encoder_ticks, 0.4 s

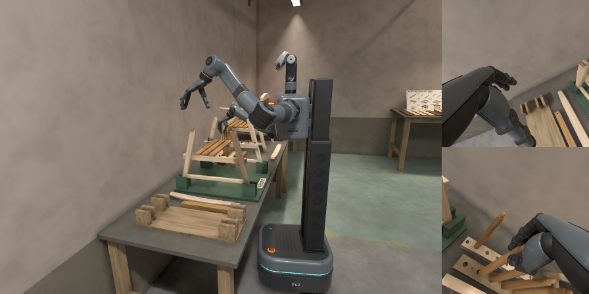R joints 6 34 20 110 31 -86 6, 525 -489 244, 0 0 -100, 98 -19 0, 6, tips 16 35 122, 24 56 125, 6 59 124, -13 53 121. L joints 52 82 -11 119 81 -97 45, 530 294 549, 0 0 -100, -100 0 0, 96, tips 17 13 122, 29 -106 123, 6 -107 125, -18 -107 121. Torso joints 594. Base. Camera 201 1554 703, 16 -95 -27, -99 -16 -4
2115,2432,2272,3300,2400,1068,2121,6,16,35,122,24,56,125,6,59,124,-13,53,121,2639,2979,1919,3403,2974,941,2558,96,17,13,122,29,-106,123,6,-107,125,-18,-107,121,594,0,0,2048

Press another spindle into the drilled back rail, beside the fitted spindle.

2196,2455,2233,3210,2394,1081,2128,0,20,55,116,23,42,119,6,51,121,-13,53,121,2639,2979,1919,3403,2974,942,2558,96,17,13,122,29,-106,123,6,-107,125,-18,-107,121,594,0,0,2048
